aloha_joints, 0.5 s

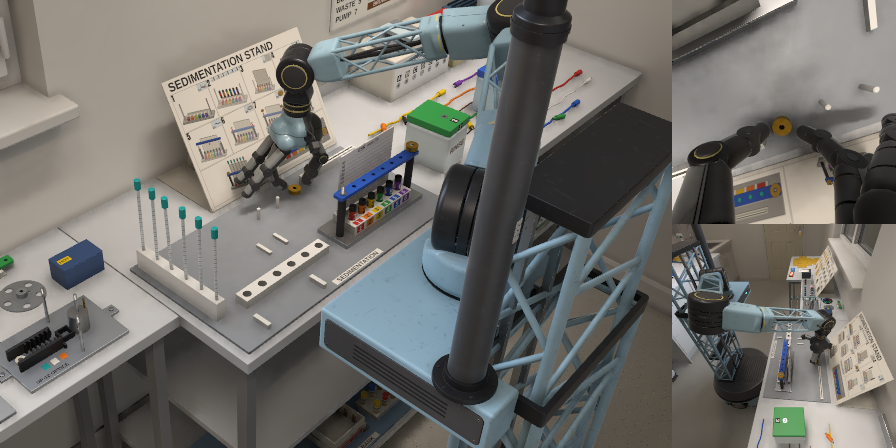R joints 69 78 70 103 -82 69 -35, 668 -255 829, -1 1 -100, 42 91 1, 34, tips 0 -31 175, 30 123 158, 0 27 177, -30 119 162. Torso joints 543. Camera -419 969 1952, 49 -63 -60, -76 -65 6
[1.196, 1.370, 1.229, 1.797, -1.430, 1.198, -0.603, 0.23, 0.000, -0.031, 0.175, 0.030, 0.123, 0.158, 0.000, 0.027, 0.177, -0.030, 0.119, 0.162, 0.543]

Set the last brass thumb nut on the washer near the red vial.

[1.190, 1.379, 1.214, 1.788, -1.439, 1.186, -0.605, 0.24, 0.000, -0.031, 0.176, 0.030, 0.124, 0.158, 0.000, 0.029, 0.178, -0.030, 0.125, 0.157, 0.543]
